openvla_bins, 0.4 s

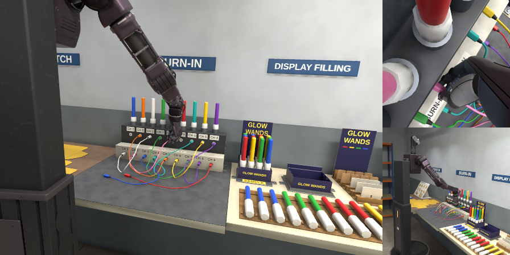R -114 60 1103, -64 63 45, 69 72 -4, 3, tips 11 33 103, 20 50 107, 5 47 106, -9 36 47, -18 35 43. Base. Camera 421, 5 -98 -20

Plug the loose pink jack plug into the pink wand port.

128 134 115 128 128 128 39 122 86 156 134 157 141 130 155 142 128 127 132 128 126 133 128 128 128
